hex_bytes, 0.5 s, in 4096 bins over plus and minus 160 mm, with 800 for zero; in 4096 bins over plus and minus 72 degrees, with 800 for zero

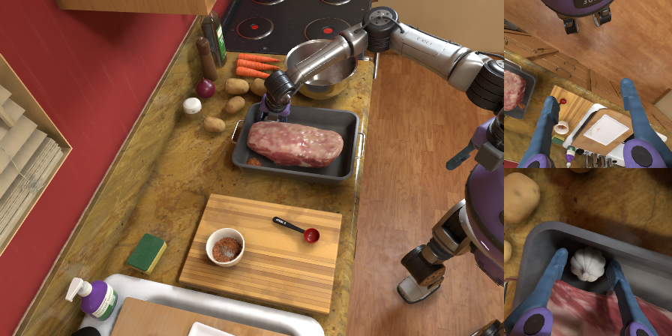R -37 914 882, -17 94 30, 96 23 -18, 66. L 329 576 369, 0 100 0, 51 0 -86, 100. Camera 946, -9 79 60, 99 11 0

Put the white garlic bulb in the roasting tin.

91272F4068008008004D2800800800800800800000
